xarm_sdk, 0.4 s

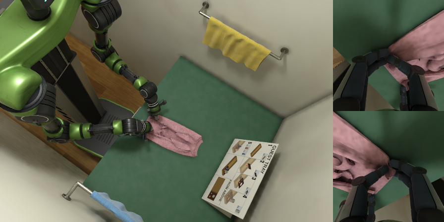R 389 -25 816, 3 3 -100, -77 -64 -4, 0, tips 0 -7 142, 12 10 145, -12 10 145. L 390 98 817, 3 -3 -100, 79 -62 4, 0, tips 0 5 141, 12 -8 145, -12 -9 145. Base. Camera 537 -327 2170, -6 34 -94, 91 40 9
right.set_servo_cartesian([389.4, -24.9, 816.0, -177.5, 0.2, -50.2])
right.set_gripper_position(1)
right.move_thumb(0.0, -7.2, 142.0)
right.move_index(11.5, 10.4, 144.6)
right.move_middle(-11.5, 9.6, 144.8)
left.set_servo_cartesian([390.4, 98.0, 817.0, 177.7, 0.1, 51.9])
left.set_gripper_position(0)
left.move_thumb(0.0, 5.3, 141.2)
left.move_index(11.5, -7.9, 144.5)
left.move_middle(-11.5, -8.7, 144.5)
base.move(0.0, 0.0, 0.0)

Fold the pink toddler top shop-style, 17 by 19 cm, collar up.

right.set_servo_cartesian([391.0, -22.9, 813.6, -177.7, 0.2, -50.2])
right.set_gripper_position(0)
right.move_thumb(0.0, 8.3, 134.0)
right.move_index(11.5, -3.4, 138.7)
right.move_middle(-11.5, -5.7, 138.4)
left.set_servo_cartesian([393.1, 96.0, 816.5, 177.7, 0.0, 51.9])
left.move_thumb(0.0, -5.8, 135.8)
left.move_index(11.5, 3.6, 139.6)
left.move_middle(-11.5, 3.3, 139.6)
base.move(0.1, 0.0, 0.0)
